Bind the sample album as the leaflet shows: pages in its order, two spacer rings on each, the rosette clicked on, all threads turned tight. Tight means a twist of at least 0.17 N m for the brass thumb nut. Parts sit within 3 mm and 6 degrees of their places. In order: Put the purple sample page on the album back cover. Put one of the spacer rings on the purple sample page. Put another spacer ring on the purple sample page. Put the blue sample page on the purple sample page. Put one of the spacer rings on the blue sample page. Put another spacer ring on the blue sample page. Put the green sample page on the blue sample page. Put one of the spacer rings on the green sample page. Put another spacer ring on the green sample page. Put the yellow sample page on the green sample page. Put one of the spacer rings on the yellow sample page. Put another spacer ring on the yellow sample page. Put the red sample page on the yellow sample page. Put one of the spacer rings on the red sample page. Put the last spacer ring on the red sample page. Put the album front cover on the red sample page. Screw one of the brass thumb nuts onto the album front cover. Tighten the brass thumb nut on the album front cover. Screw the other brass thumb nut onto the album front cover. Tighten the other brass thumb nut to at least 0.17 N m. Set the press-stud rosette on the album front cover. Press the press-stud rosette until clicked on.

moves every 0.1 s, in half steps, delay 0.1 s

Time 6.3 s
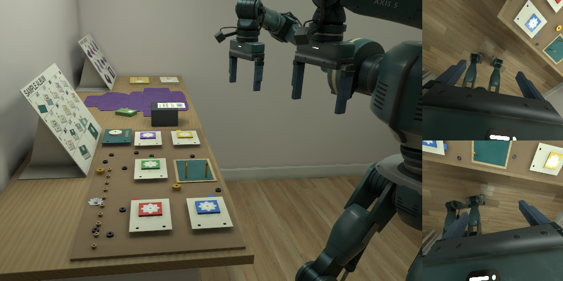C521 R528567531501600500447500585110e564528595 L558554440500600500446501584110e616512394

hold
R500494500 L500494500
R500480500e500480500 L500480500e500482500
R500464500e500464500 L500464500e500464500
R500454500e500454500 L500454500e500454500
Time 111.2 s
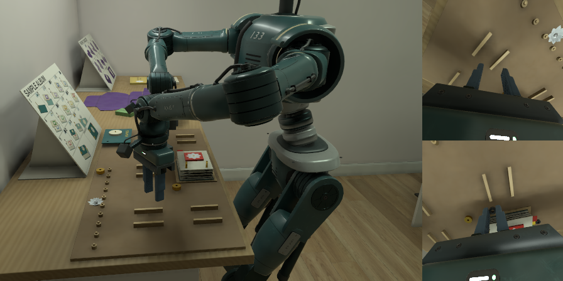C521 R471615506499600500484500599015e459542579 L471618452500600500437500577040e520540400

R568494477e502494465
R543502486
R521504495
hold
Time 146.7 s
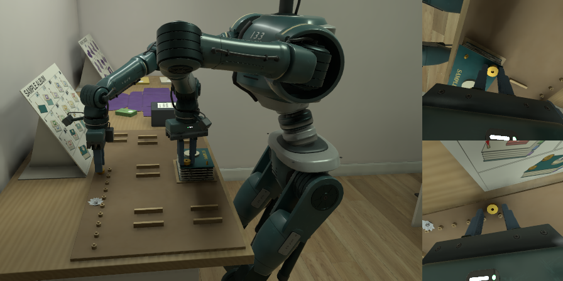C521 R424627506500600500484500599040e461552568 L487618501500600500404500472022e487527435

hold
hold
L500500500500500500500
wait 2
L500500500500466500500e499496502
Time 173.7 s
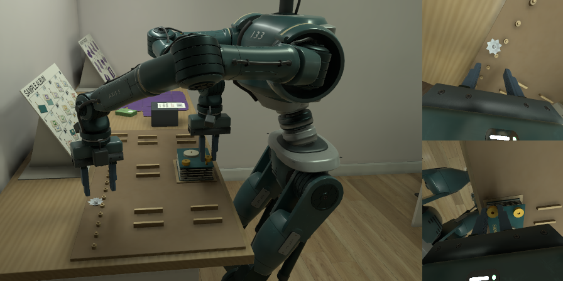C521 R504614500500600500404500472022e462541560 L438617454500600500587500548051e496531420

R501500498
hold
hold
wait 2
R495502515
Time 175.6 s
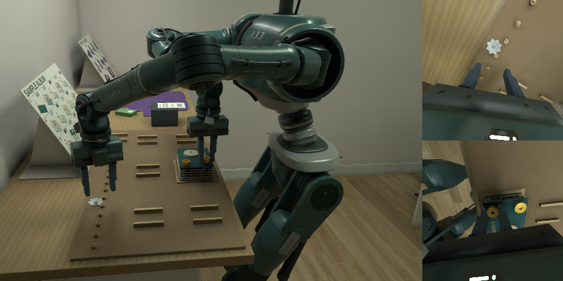C521 R503617505500600500404500471022e461542565 L438617454500600500587500548051e496531420

R500508500500534500500
R500504500500568500500
R500502500500594500500
R500502500500608500500
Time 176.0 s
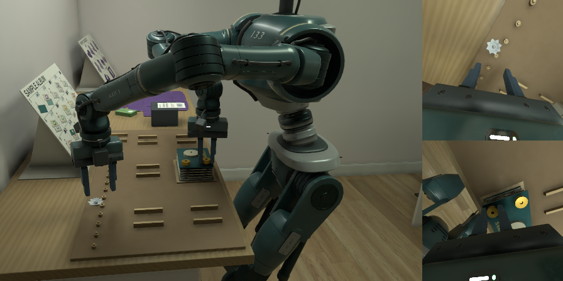C521 R503618505500600500400500504022e461543565 L438617454500600500587500548051e496531420

R499502502500614500500
R499502502500616500500
R499502502500616500500
R499502502500616500500
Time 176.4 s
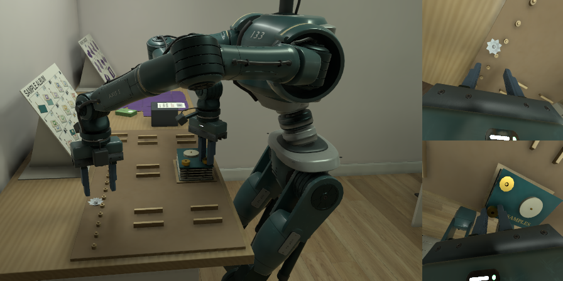C521 R503618505500600500435500576022e461548566 L438617454500600500587500548051e496531420

R501502503500618500500
R501502503500618500500
R501502503500616500500
R501502503500614500500
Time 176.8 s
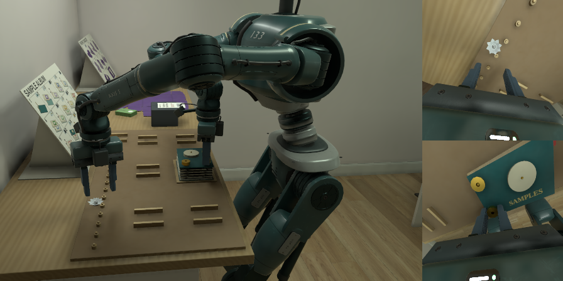C521 R503618505500600500515500599022e462553568 L438617454500600500587500548051e496531420

R501504503500616500500
R501504503498616499500
R501504503498616499500
R501504503500616500500
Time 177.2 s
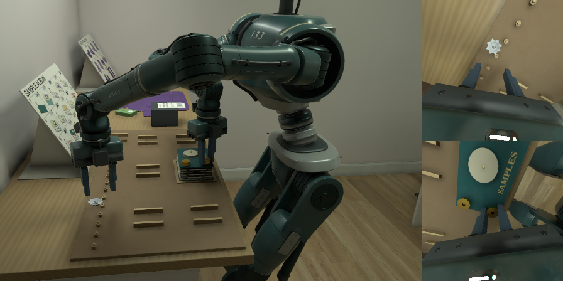C521 R503618505500600500583500555022e463559569 L438617454500600500587500548051e496531420

R501504503501616498500
R501504503501614498500
R499504502500614500500
R499504502500616500500
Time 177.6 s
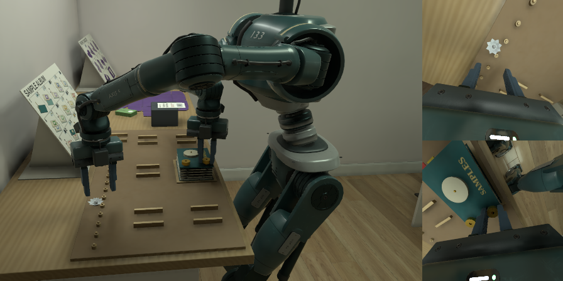C521 R503618505500600500597500475022e465565570 L438617454500600500587500548051e496531420

R499504502500616500500
R499504502500616500500e509522503
R499504502500616500500e508516503
R499504502500616500500e501502503
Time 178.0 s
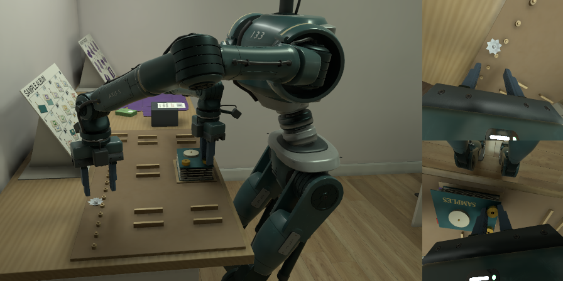C521 R503618505500600500545500411022e467572571 L438617454500600500587500548051e496531420

R499504502500616500500e503506503
R499504504500614500500
R499506504500602500500
R499506504500586500511
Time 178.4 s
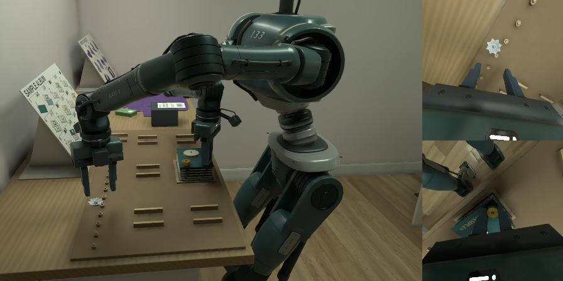C521 R503618504500600500465500406022e469574571 L438617454500600500587500548051e496531420

R499506504500552500500
hold
R500500500500502500500
hold
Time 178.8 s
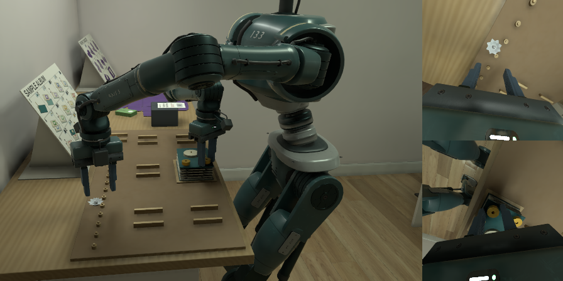C521 R503618505500600500438500422033e471579572 L438617454500600500587500548051e496531420

hold
R500498500500466500500
R501498498500430500500
R499498497500404500500
R500500500500392500500
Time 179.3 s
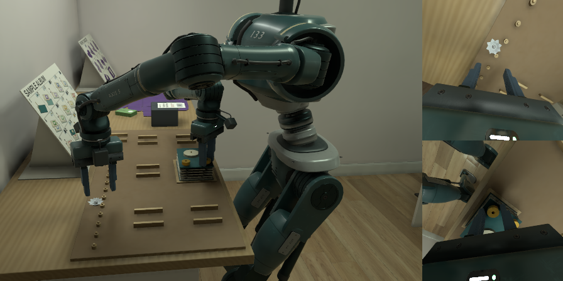C521 R503618505500600500458500409033e470576572 L438617454500600500587500548051e496531420

R500498500500388500500
R500498500501386498500
R500498500501386498500
R500500500500386500500
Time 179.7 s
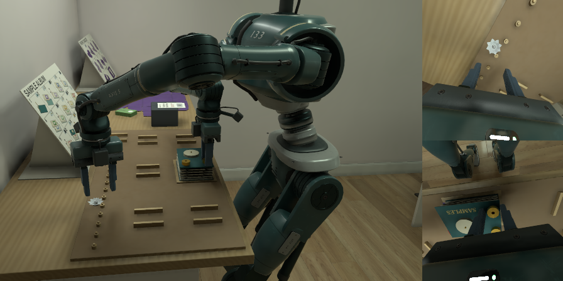C521 R503618505500600500537500407033e466568571 L438617454500600500587500548051e496531420

R501500498498386499500
R501498498498386499500
R500498500500386500500
R500500500500386500500
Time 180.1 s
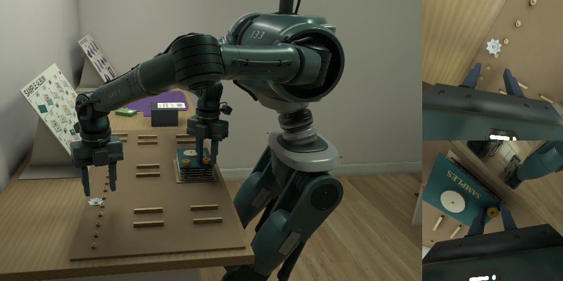C521 R503618505500600500594500465033e464561570 L438617454500600500587500548051e496531420

R498500499500386500500
R498498499500388500500
R500498500500386500500
R500500500500386500500
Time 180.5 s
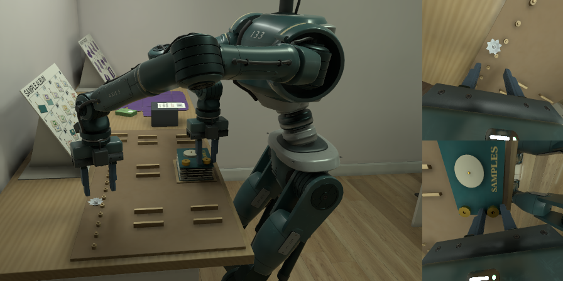C521 R503618505500600500589500546033e462554568 L438617454500600500587500548051e496531420

R500498500500386500500
R500498500500386500500
R501500498500386500500
R501500498500386500500
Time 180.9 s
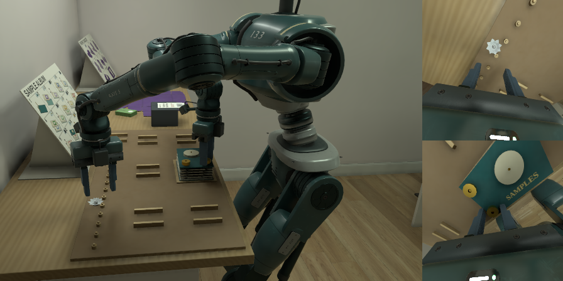C521 R503618505500600500525500597033e461549567 L438617454500600500587500548051e496531420

R500498500500386500500
R500498500500386500500
R500500500500386500500
R500500500500388500500
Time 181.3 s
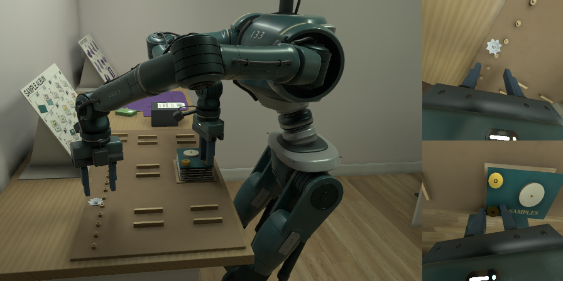C521 R503617505500600500445500584033e461544565 L438617454500600500587500548051e496531420

R500498500500386500500
R500498500499388502500
R500500500499398502500
R500500500500414500482
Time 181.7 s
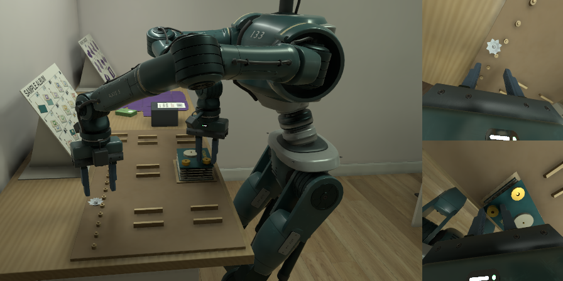C521 R503617505500600500401500517033e461540564 L438617454500600500587500548051e496531420

R501500498500448500500
hold
hold
hold
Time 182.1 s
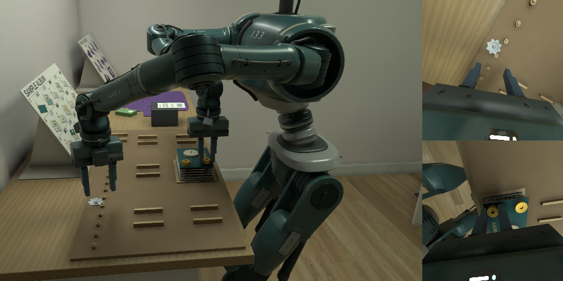C521 R503617505500600500403500476023e461538563 L438617454500600500587500548051e496531420

hold
R500500500500534500492
R500500500500570500500
R499500502500596500500
R499500502501608498500
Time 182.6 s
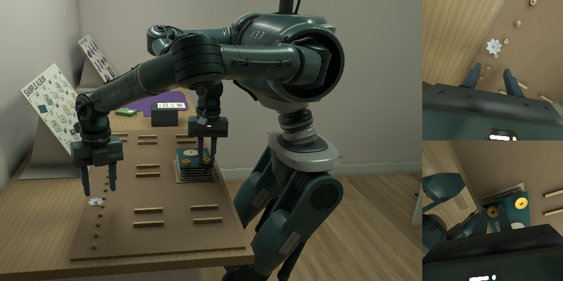C521 R503617505500600500400500500022e461540564 L438617454500600500587500548051e496531420

R500500500501612498500
R500500500500614500500
R500500500500614500500
R500500500499614497500
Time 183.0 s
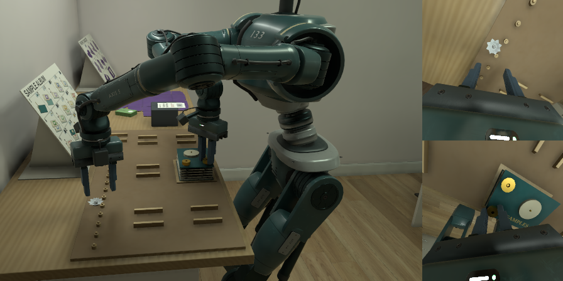C521 R503617505499600500439499579022e461545565 L438617454500600500587500548051e496531420

R500500500499612497500
R500500500498614499500
R502500501500614500500
R502500501498614499500
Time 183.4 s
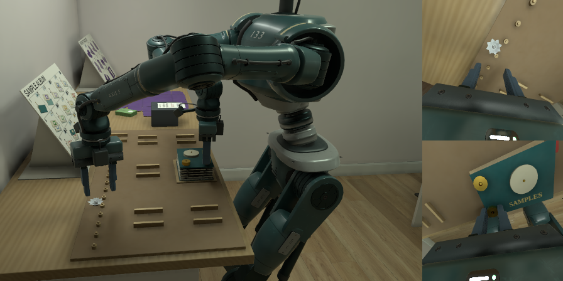C521 R503617505500600500507500600022e461548566 L438617454500600500587500548051e496531420

R500500500498614499500e502518507
R500502500500614500500
R500502500500614500500
R500502500500614500500
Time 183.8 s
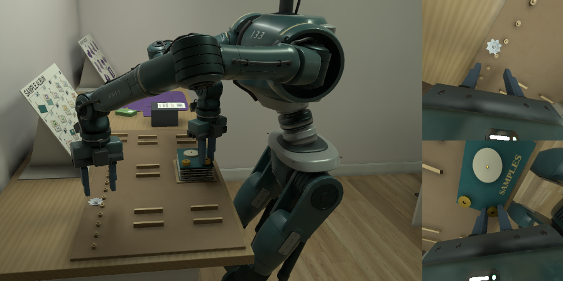C521 R503617505500600500579500562022e462552568 L438617454500600500587500548051e496531420

R500502500500614500500
R500502500500614500500
R498502499500614500500
R498502499500614500500
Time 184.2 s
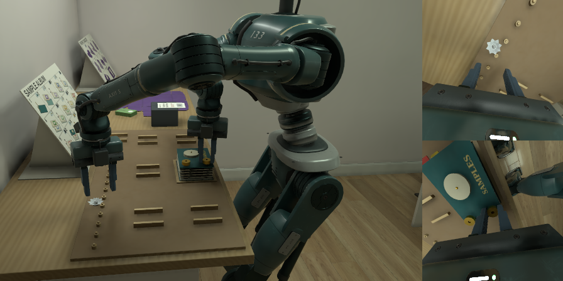C521 R503617505500600500599500484022e463558569 L438617454500600500587500548051e496531420

R497502501500614500500
R499502502500614500500
R497502501500614500500
R497502501500614500500
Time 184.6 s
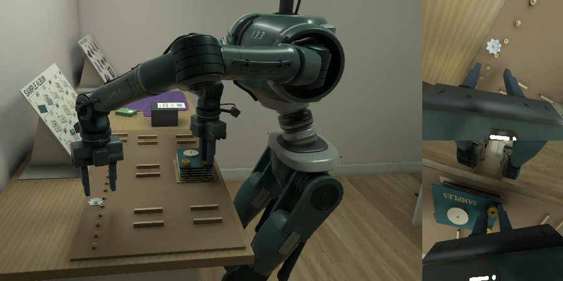C521 R503617505500600500554500416022e465565570 L438617454500600500587500548051e496531420

R497504501500614500500
R497504501500612500500
R499504504500602500500
R499504504500586500511
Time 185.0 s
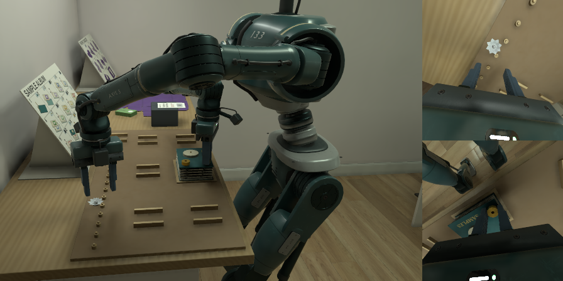C521 R503617504500600500475500403022e468573571 L438617454500600500587500548051e496531420

R499504504502552501500
hold
R500500500500502500500
hold
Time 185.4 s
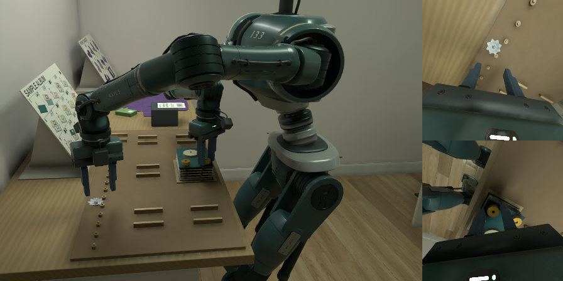C521 R503618505500600500438500421033e470577572 L438617454500600500587500548051e496531420

hold
R501498498500466500500
R501498498500430500500
R500500500500404500500
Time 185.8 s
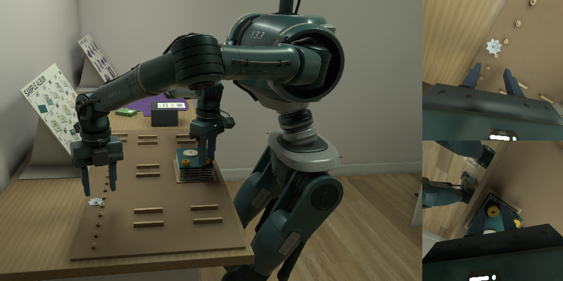C521 R503617505500600500452500412033e470576572 L438617454500600500587500548051e496531420

R500500500500392500500
R500500500498386499500
R501498498498386499500
R500498500500386500500
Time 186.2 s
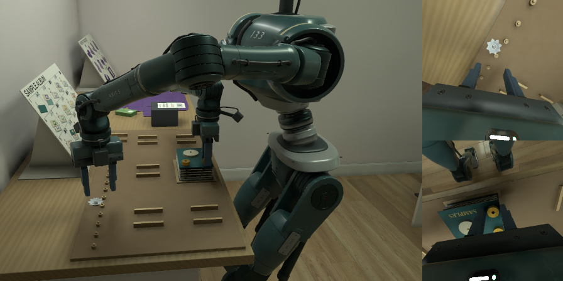C521 R503618505500600500528500404033e466569571 L438617454500600500587500548051e496531420

R500500500500386500500
R499500497500386500500
R501500498500386500500
R501498498500386500500
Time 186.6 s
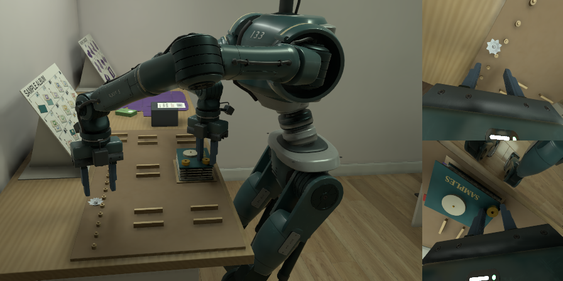C521 R503618505500600500590500457033e464561570 L438617454500600500587500548051e496531420

R500500500500386500500
R500500500500386500500
R500500500500386500500
R500498500500386500500
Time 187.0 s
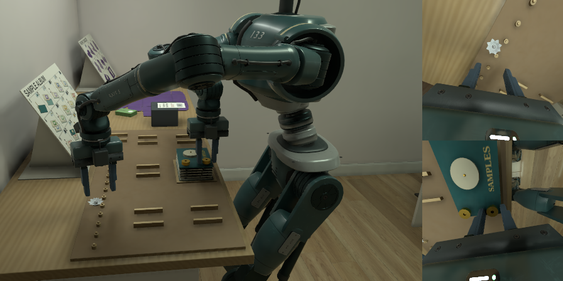C521 R503618505500600500593500538033e462555568 L438617454500600500587500548051e496531420

R500498500500386500500
R500500500500386500500
R500500500500386500500
R499500497500386500500
